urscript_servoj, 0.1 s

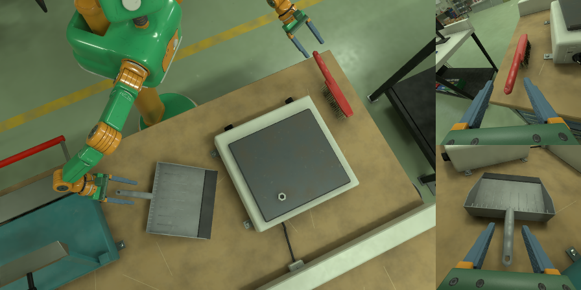R joints 151 59 78 82 -106 -96 28, 170 -483 924, 70 18 -70, 24 -97 -1, 55. L joints 88 56 -93 78 -96 26 -9, 591 234 958, 81 -27 -52, -44 -87 -23, 62. Torso joints 743. Camera 485 -509 2048, -9 24 -97, 94 34 0
servoj([2.6323, 1.0276, 1.3686, 1.4313, -1.8549, -1.6673, 0.4969]) # right
rq_move(80) # right
servoj([1.5315, 0.9821, -1.6263, 1.3608, -1.6782, 0.4522, -0.1501]) # left
rq_move(57) # left
set_torso([0.743])

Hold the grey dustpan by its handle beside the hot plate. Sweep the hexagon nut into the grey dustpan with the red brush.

servoj([2.6189, 1.0293, 1.4125, 1.4432, -1.8535, -1.6311, 0.4956]) # right
rq_move(89) # right
servoj([1.4816, 0.8902, -1.6096, 1.2195, -1.5987, 0.4196, -0.2593]) # left
